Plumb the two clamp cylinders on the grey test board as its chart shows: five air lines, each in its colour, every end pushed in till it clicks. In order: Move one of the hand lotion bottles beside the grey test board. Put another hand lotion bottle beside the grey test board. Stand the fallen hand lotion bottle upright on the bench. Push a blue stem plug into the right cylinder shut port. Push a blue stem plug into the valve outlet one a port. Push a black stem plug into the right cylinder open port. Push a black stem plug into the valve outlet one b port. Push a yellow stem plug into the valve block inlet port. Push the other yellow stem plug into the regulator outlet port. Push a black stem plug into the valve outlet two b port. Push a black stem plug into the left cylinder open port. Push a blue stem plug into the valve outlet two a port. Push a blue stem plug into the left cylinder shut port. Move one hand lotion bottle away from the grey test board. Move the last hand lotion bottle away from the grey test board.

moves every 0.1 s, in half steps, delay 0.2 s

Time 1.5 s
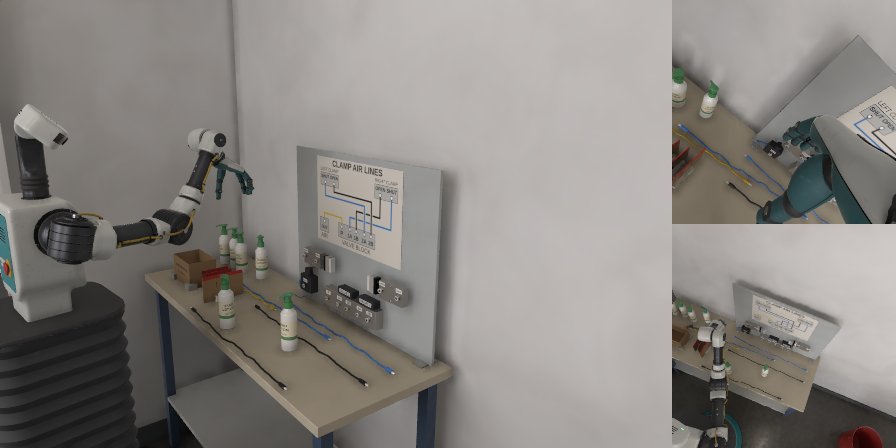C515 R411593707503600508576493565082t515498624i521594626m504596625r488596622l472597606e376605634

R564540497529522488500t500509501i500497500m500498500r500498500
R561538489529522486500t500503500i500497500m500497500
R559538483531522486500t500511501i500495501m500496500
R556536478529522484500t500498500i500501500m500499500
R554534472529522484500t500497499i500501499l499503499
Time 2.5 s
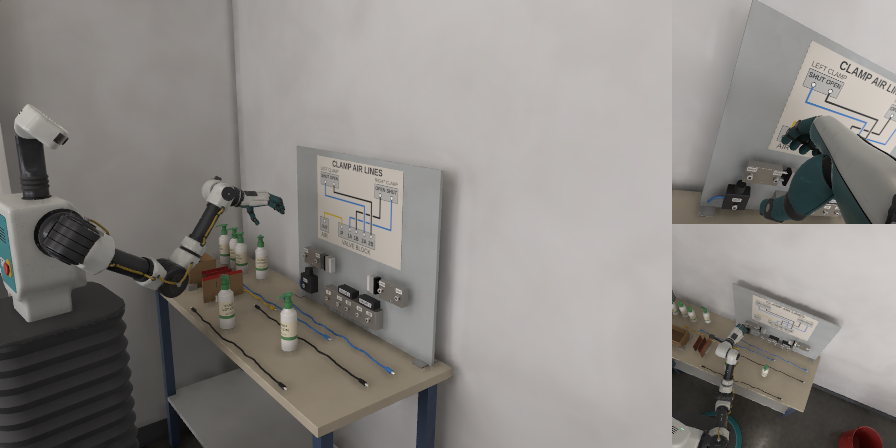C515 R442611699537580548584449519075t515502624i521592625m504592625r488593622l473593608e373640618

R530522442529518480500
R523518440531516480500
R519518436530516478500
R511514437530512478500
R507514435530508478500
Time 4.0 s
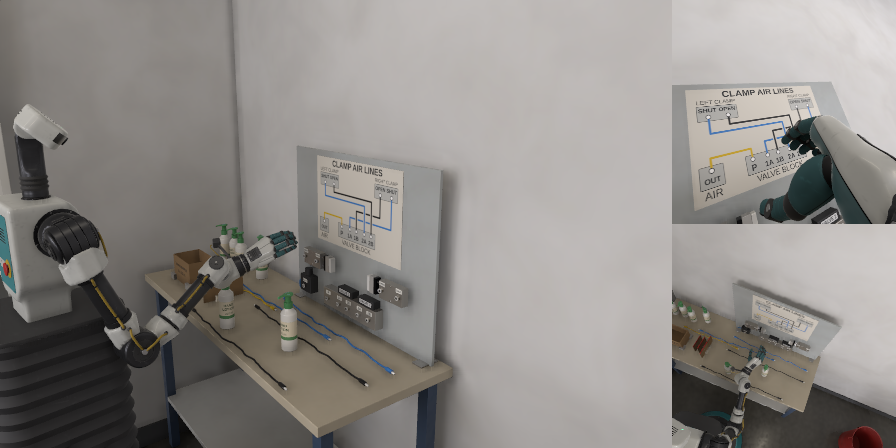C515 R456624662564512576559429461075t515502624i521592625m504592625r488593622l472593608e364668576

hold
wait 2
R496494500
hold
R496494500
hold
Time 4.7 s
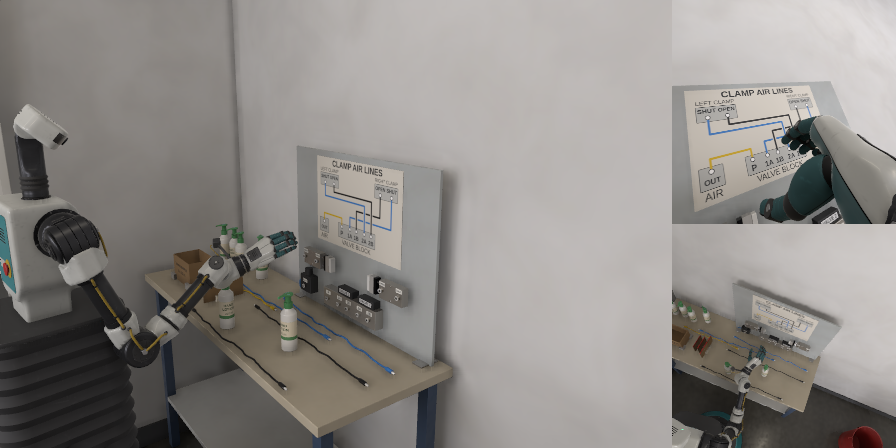C515 R455624662565512575559430460075t515502624i521592625m504592625r488593622l472593608e364668576

hold
R496496500
R496492500502498498500
R492486501504494494500
R490476501507488489500
R486470503511482485500
R480464504515476483500
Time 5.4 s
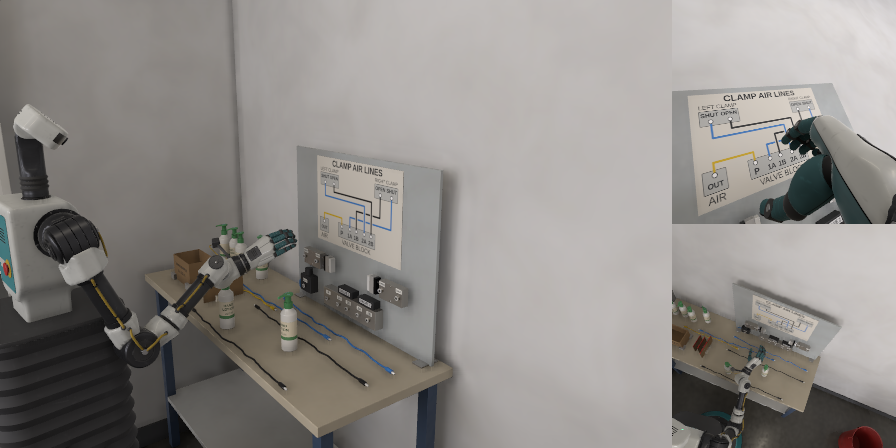C515 R454622662562507578558429461075t515502624i521592625m504592625r488593622l472593608e365668575

R472462504515468481500
R462462505512462479500
R454464506510454479500
R446472506509448481500
R438480507503442484500
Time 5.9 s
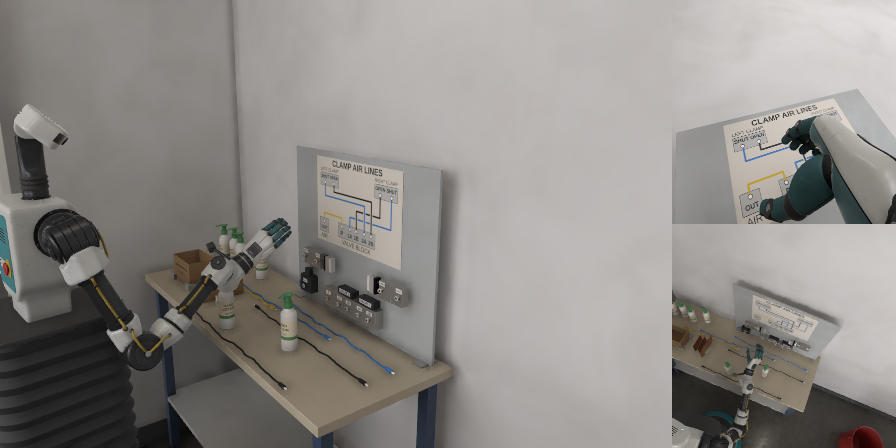C515 R447612664537489592556423469075t515502624i521592625m504592625r488593622l472593608e370667568

R432492505495438486500
R428502500489434491500
R427516494480432498500
R429528488472434502500
R432540483464438507500
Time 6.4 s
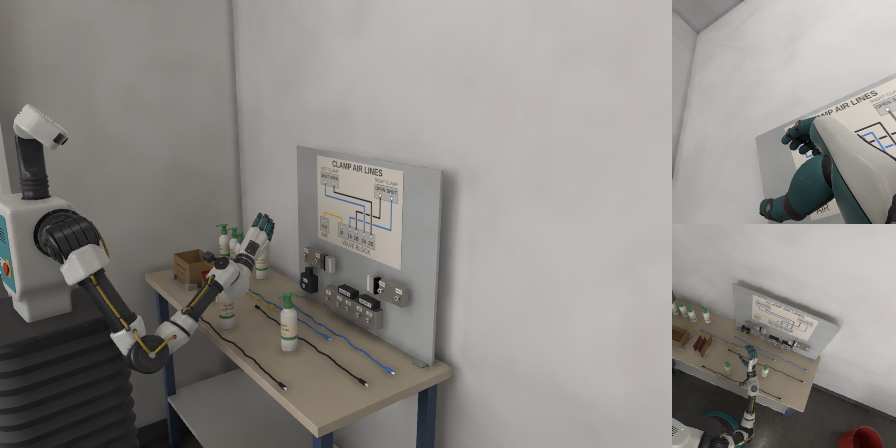C515 R428613664483493598557418504075t515502624i521592625m504592625r488593622l472593608e377663558

R440548477461442509500
R448552470455448512500
R457552463453454514500
R465550461451462514500
R471548460453470514500
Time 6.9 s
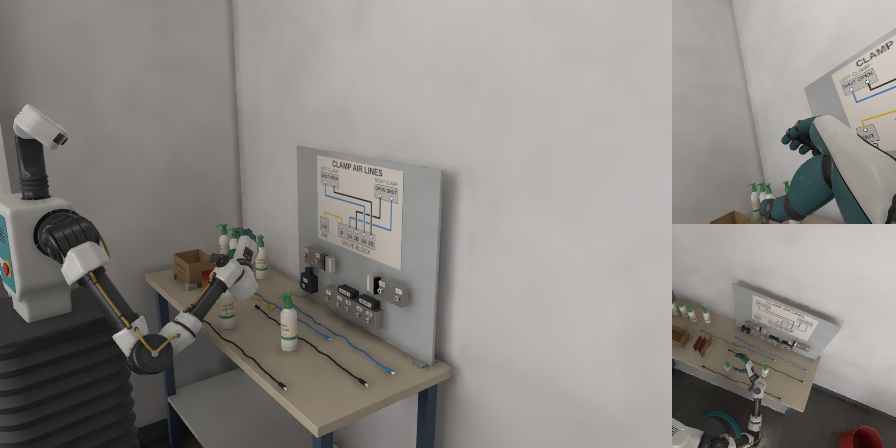C515 R413626656438520576549434557075t515502624i521592625m504592625r488593622l472593608e383659548

R477542464457476513500
R483534467463482511500
R488526473471486508500
R490520479476490506500
R495512486484494503500
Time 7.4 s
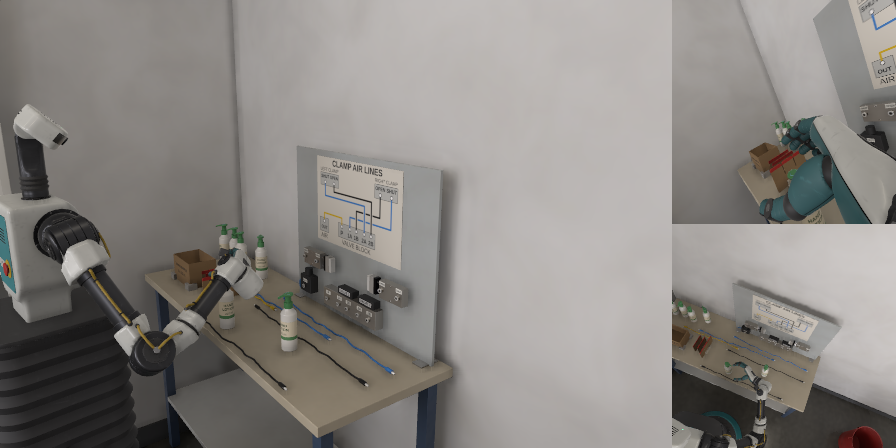C515 R407637646422535552540464584075t515502624i521592625m504592625r488593622l472593608e387654542

hold
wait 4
R496496502
hold
hold
hold
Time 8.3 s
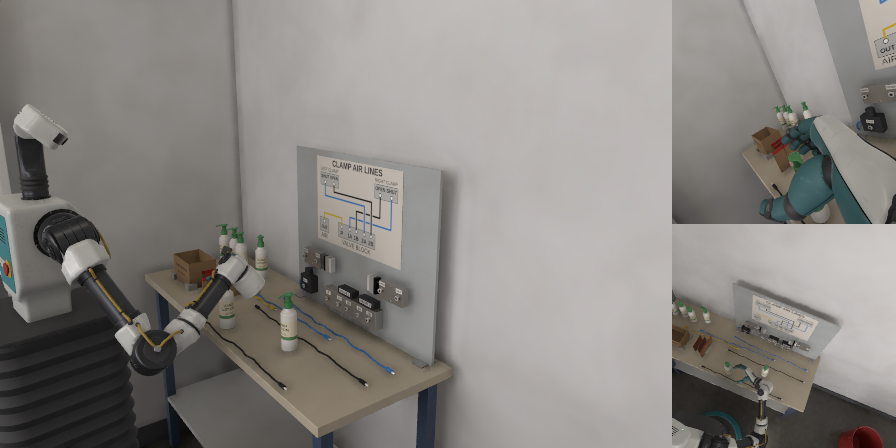C515 R407639644420537548539471587075t515502624i521592625m504592625r488593622l472593608e387654541

R507496487498500494500
R518494473493500489500
R530488453489500483500
R538484443486500479500
R541478437484500475500
R539472435482500473500
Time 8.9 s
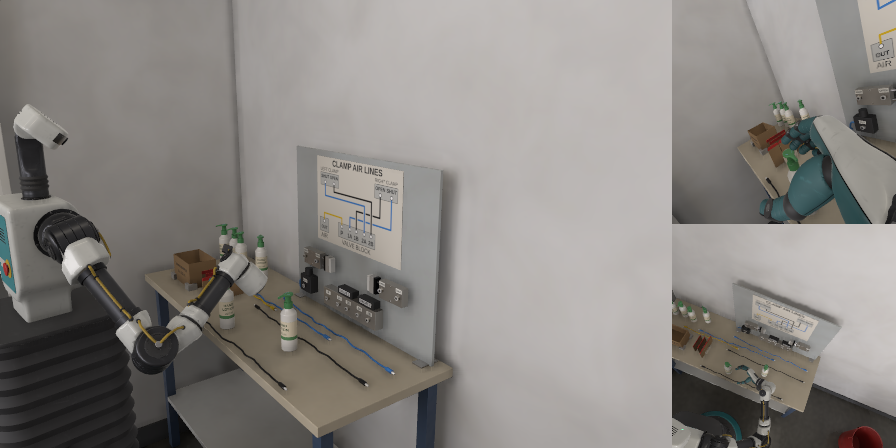C515 R412638637424546546536472589075t515502624i521592625m504592625r488593622l472593608e393644532

R537466433482500473500
R533464437482498475500
R528466446484498479500
R521470458487498483500
R510482477493500490500
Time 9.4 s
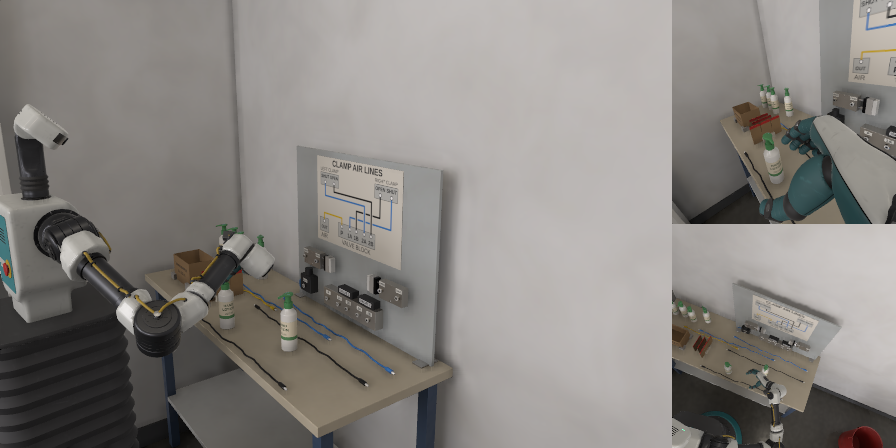C515 R422632620437568537530478593075t515502624i521592625m504592625r488593622l472593608e401620516

hold
hold
hold
hold
hold
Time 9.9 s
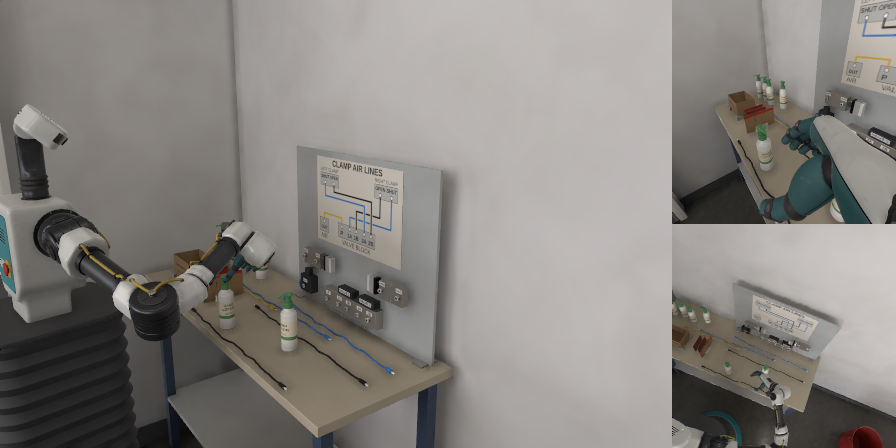C515 R425630616441573534529480594075t515502624i521592625m504592625r488593622l472593608e401614513

R500498502
hold
hold
hold
B501503500
B504511501
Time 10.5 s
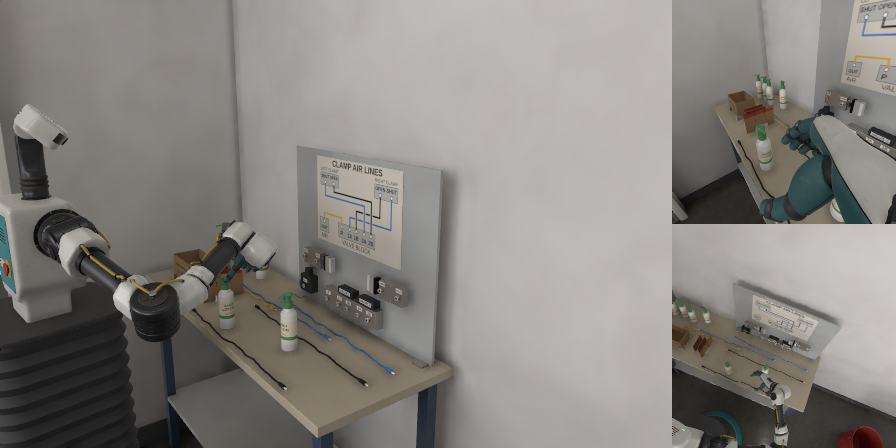C515 R425630616441573534529480594075t515502624i521592625m504592625r488593622l472593608e401615513

B508523502
B512536504
B515547505
B518555505
B520560505
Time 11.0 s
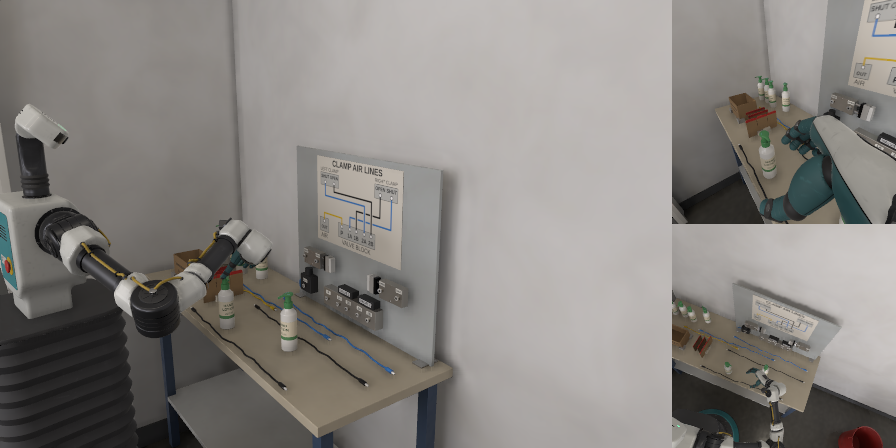C515 R419630630441573533528480594075t515502624i521592625m504592625r488593622l472593608e396615528

B521563506
B521562506
B519558506
B517552505
B514544504
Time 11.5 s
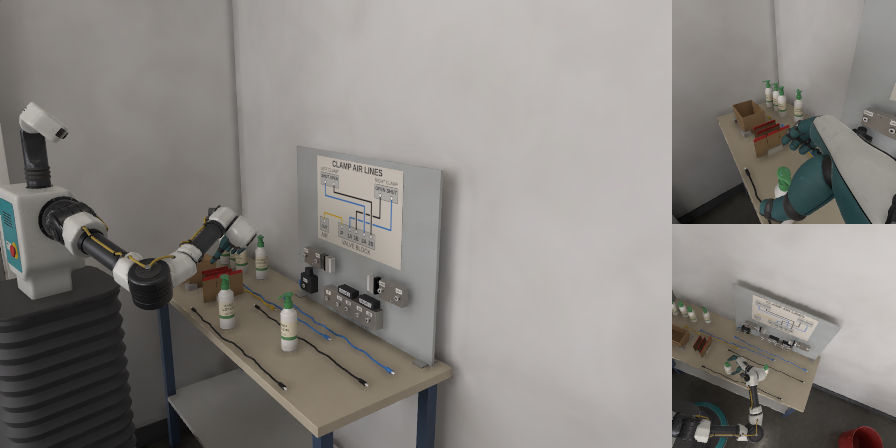C515 R404630664440573532526481594075t515502624i521592625m504592625r488593622l472593608e383615560

B511533503
B507521502
hold
hold
hold
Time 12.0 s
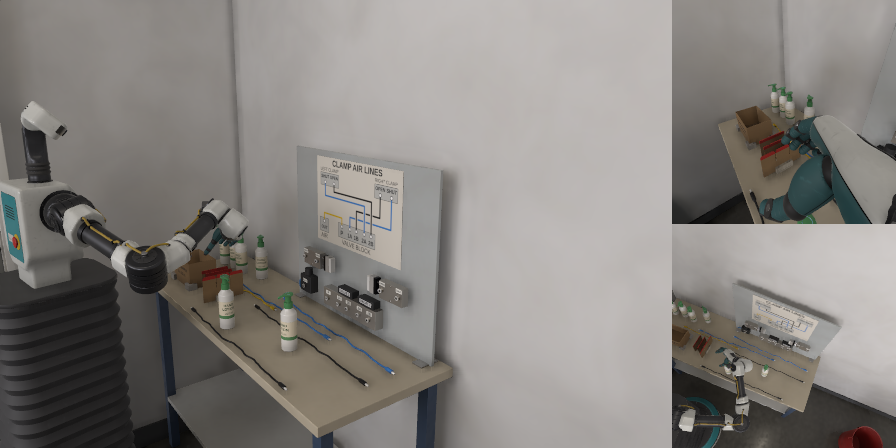C515 R396630679440573531525481595075t515502624i521592625m504592625r488593622l472593608e377614575

hold
hold
hold
hold
hold
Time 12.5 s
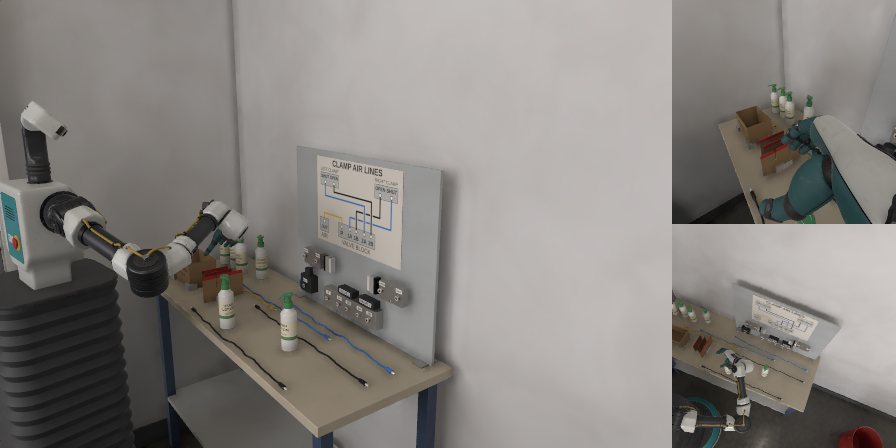C515 R396630678440573531525481595075t515502624i521592625m504592625r488593622l472593608e377615575

hold
hold
R502498502
R519504509496508500500
R543514511492516503500
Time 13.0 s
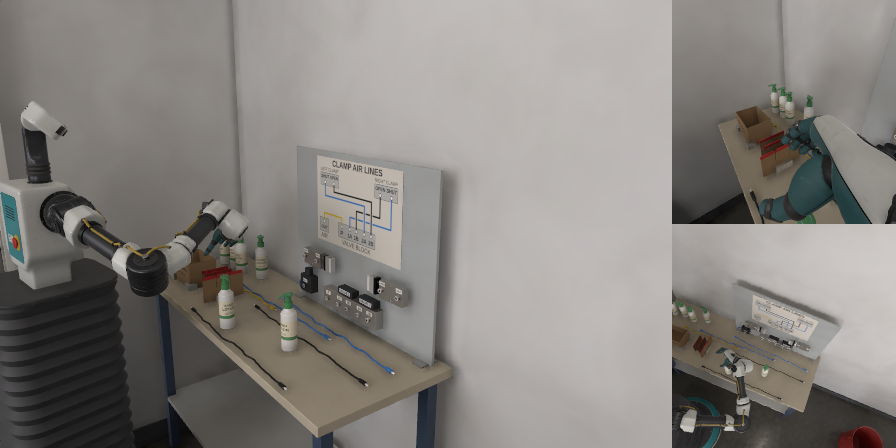C515 R397630678440573531525481595075t515502624i521592625m504592625r488593622l472593608e377615575

R564534495495520512500
R574552472500522522500
R574560450504524528500
R569560436508526525500
R559566433506528522500
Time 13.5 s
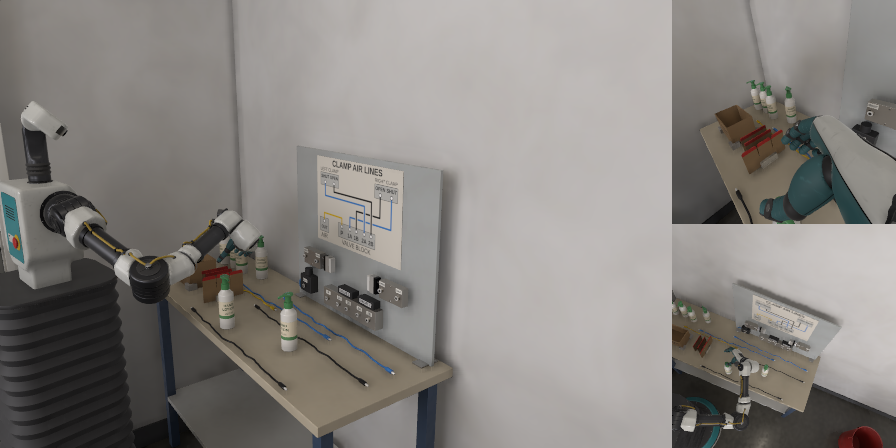C515 R412640674436565540543487589075t515502624i521592625m504592625r488593622l472593608e376621577

R547574440501528516500
R521588462493522513500
R495596484489514511500
R476590504489508507500
R471576512492504503500
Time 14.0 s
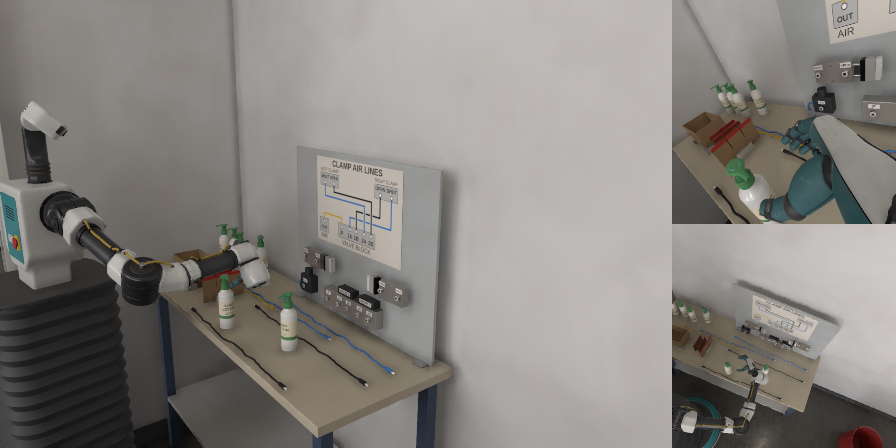C515 R421660662437556553562496579075t515502624i521592625m504592625r488593622l472593608e372623573

R471552516494502500500
R477536516
R487516509
R494506504
hold
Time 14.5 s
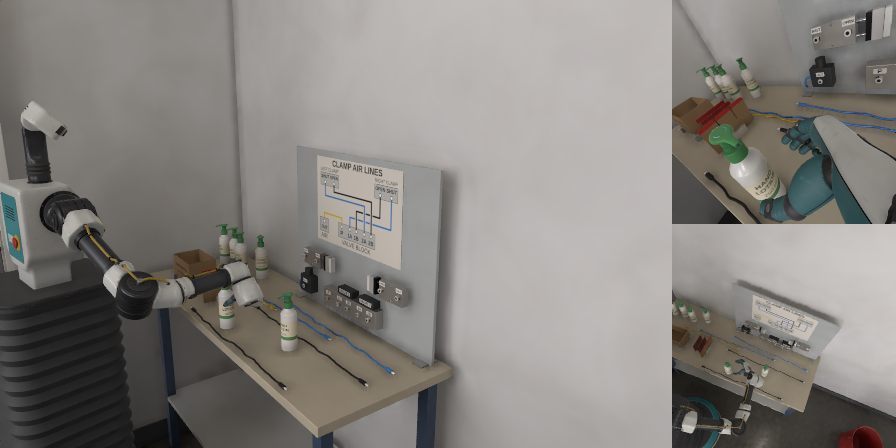C515 R416674665437557552563500577075t515502624i521592625m504592625r488593622l472593608e368631575

hold
hold
R483506513
R468514525
R456518533
R458516533
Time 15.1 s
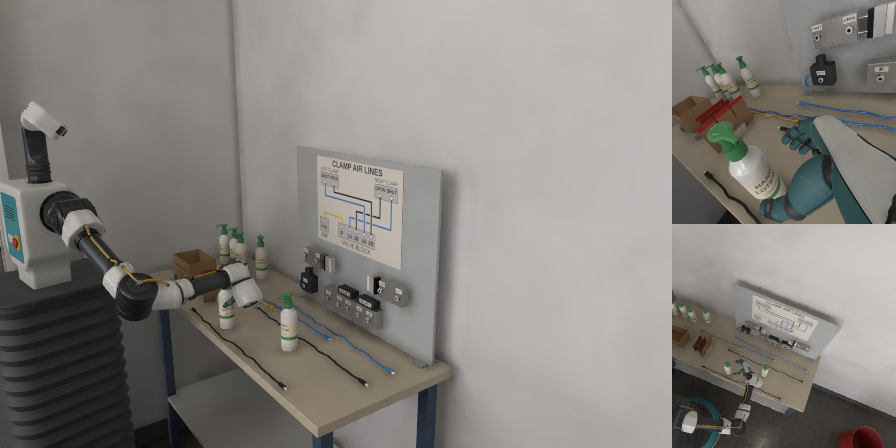C515 R414675666437558552563500577075t515502624i521592625m504592625r488593622l472593608e366633575

R466512527
R477506520
R489500511
hold
hold
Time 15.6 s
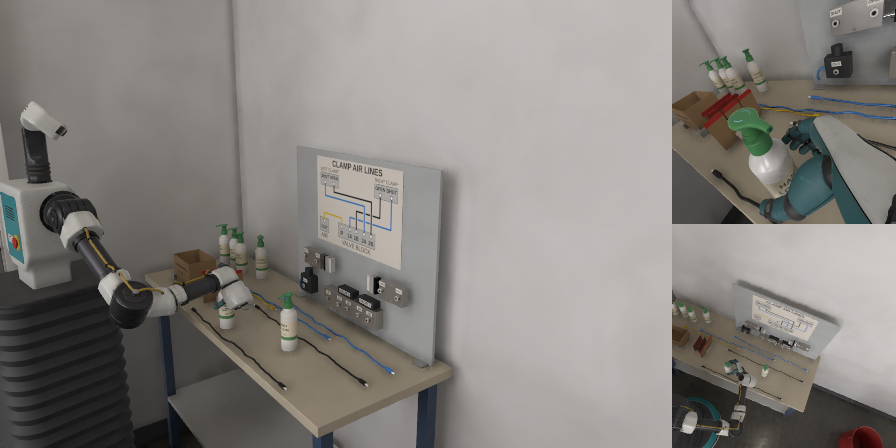C515 R406679673437558552563500577075t515502624i521592625m504592625r488593622l472593608e363638576

Rt500505500i500493500m500495500r500495500l500495501
hold
Rt500505500i500493500m500495500r500495500l500495501
Rt500505500i500494500m500495500r500495500l499499499
Rt500505500i500494500m500495500r500495500l499501499
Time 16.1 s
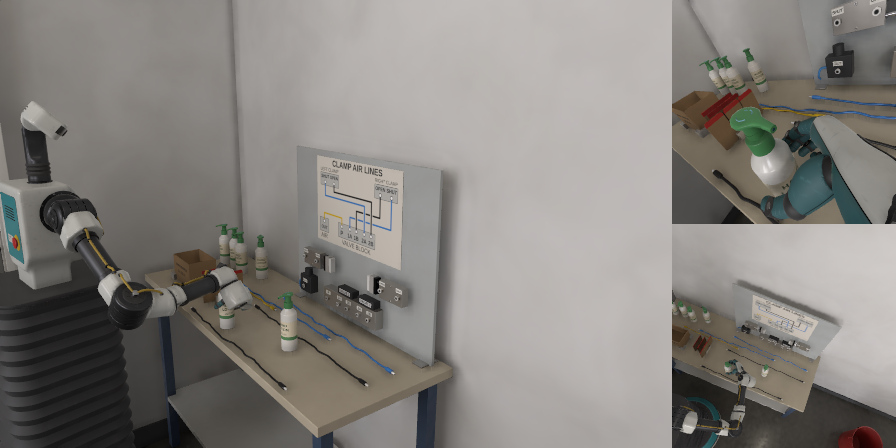C515 R406679673437558552563500577064t515506624i521585625m504587625r488588622l473585610e363638576

Rt500504500i500494500m500495500r500495500l499503498
Rt500505500i500495500m500495500r500495500l499503498
Rt500504500i500495500m500495500r500495500l499503498
Rt500504500i500496500m500495500r500495500l499508498
Rt500504500i500501500m500495500r500495500
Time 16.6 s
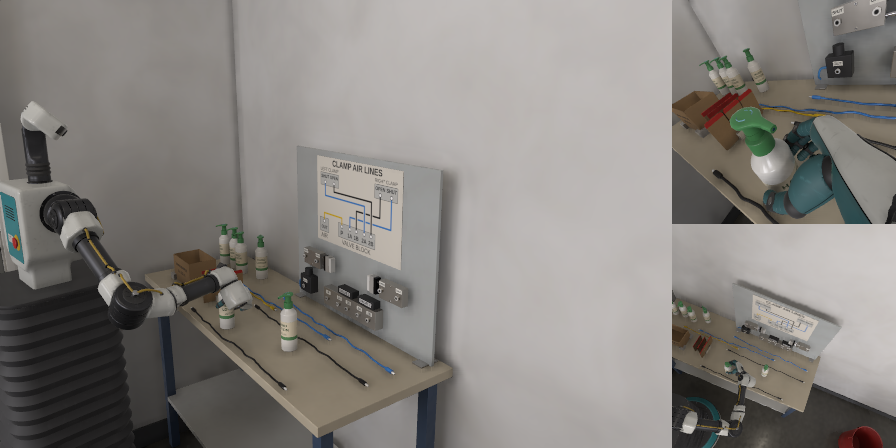C515 R406679673437558552563500577049t515513624i521576625m504579625r488580622l473582611e363638576

Rt500499500m500495500r500495500
Rt500501500i500500501m500499500r500494500
Rt501512499i500493500m500497499
Rt502525495i500487498m500494498l500499500
Rt502533492i499484496m500491497
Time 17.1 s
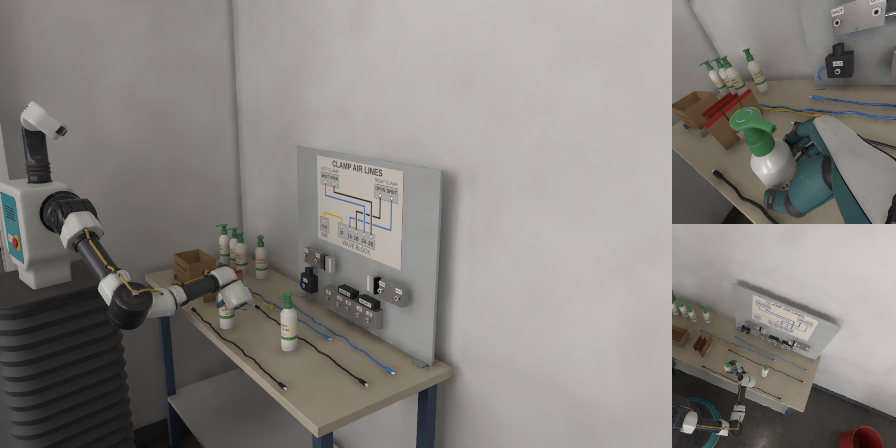C515 R406679673437558552563500577046t515514624i521576626m504576626r488571622l472590609e363638576

Rt502531492r500495499l500499500
Rt502532492i499482496m500489498l500498501
R498488502
R498478502i500482496m501489497
R496462502t502532491l500501500
